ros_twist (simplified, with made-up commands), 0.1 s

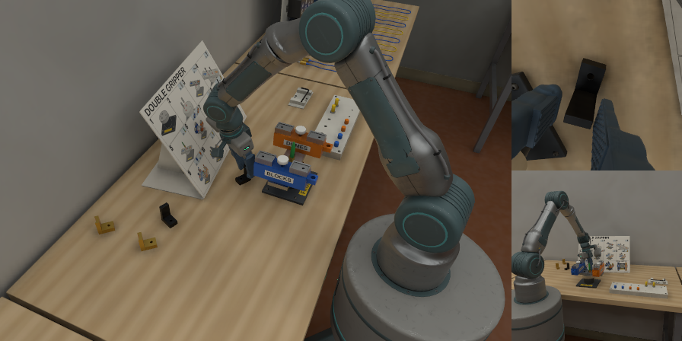R 548 -57 903, -9 -26 -96, 95 -31 0, 34. Base. Camera 11 661 1695, 42 -61 -67, -81 -59 3

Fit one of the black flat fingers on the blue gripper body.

twist: {linear: {x: 0.001, y: 0.005, z: -0.051}, angular: {x: 0.00, y: 0.00, z: 0.00}}
gripper: {position: 0.034}
cmd_vel: {linear: {x: 0.000, y: 0.000}, angular: {z: 0.00}}
